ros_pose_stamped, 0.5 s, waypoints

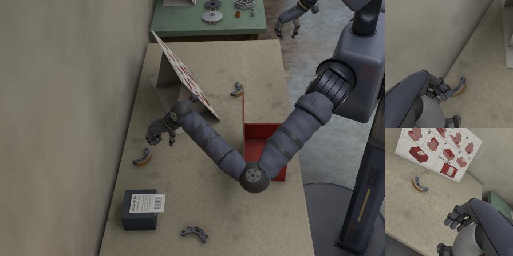R 420 -331 202, -1 0 -100, 87 50 0, 35, tips 15 22 124, 21 71 126, 5 72 126, -12 72 122, -27 75 109. L 563 415 142, -1 0 -100, -100 0 1, 36, tips 15 -21 124, 21 -72 126, 4 -72 125, -13 -72 121, -28 -74 109. Base. Camera -176 1253 1251, 43 -59 -69, -84 -54 -7
right_pose: {position: {x: 0.4204, y: -0.3313, z: 0.2020}, orientation: {x: -0.499, y: -0.866, z: 0.000, w: 0.004}}
right_gripper: {position: 0.0349}
right_thumb: {thumb_x: 0.0152, thumb_y: 0.0216, thumb_z: 0.1243}
right_index: {index_x: 0.0210, index_y: 0.0713, index_z: 0.1258}
right_middle: {middle_x: 0.0045, middle_y: 0.0717, middle_z: 0.1255}
right_ring: {ring_x: -0.0122, ring_y: 0.0724, ring_z: 0.1217}
right_little: {little_x: -0.0271, little_y: 0.0746, little_z: 0.1093}
left_pose: {position: {x: 0.5633, y: 0.4151, z: 0.1415}, orientation: {x: 0.706, y: -0.709, z: -0.002, w: 0.004}}
left_gripper: {position: 0.0357}
left_thumb: {thumb_x: 0.0153, thumb_y: -0.0214, thumb_z: 0.1243}
left_index: {index_x: 0.0207, index_y: -0.0719, index_z: 0.1258}
left_middle: {middle_x: 0.0039, middle_y: -0.0721, middle_z: 0.1251}
left_ring: {ring_x: -0.0126, ring_y: -0.0720, ring_z: 0.1211}
left_little: {little_x: -0.0275, little_y: -0.0744, little_z: 0.1091}
base: {forward: 0.0000, left: 0.0000, turn_left: 0.000}

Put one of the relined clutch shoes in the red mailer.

right_pose: {position: {x: 0.4190, y: -0.3290, z: 0.2032}, orientation: {x: -0.499, y: -0.866, z: 0.000, w: 0.002}}
right_gripper: {position: 0.0351}
right_thumb: {thumb_x: 0.0153, thumb_y: 0.0217, thumb_z: 0.1243}
right_index: {index_x: 0.0210, index_y: 0.0715, index_z: 0.1258}
right_middle: {middle_x: 0.0045, middle_y: 0.0718, middle_z: 0.1256}
right_ring: {ring_x: -0.0121, ring_y: 0.0717, ring_z: 0.1217}
right_little: {little_x: -0.0276, little_y: 0.0743, little_z: 0.1093}
left_pose: {position: {x: 0.5595, y: 0.4179, z: 0.1427}, orientation: {x: 0.705, y: -0.709, z: 0.000, w: 0.002}}
left_gripper: {position: 0.0355}
left_thumb: {thumb_x: 0.0154, thumb_y: -0.0212, thumb_z: 0.1243}
left_ring: {ring_x: -0.0125, ring_y: -0.0712, ring_z: 0.1211}
left_little: {little_x: -0.0284, little_y: -0.0747, little_z: 0.1091}
base: {forward: 0.0173, left: -0.0003, turn_left: -0.031}
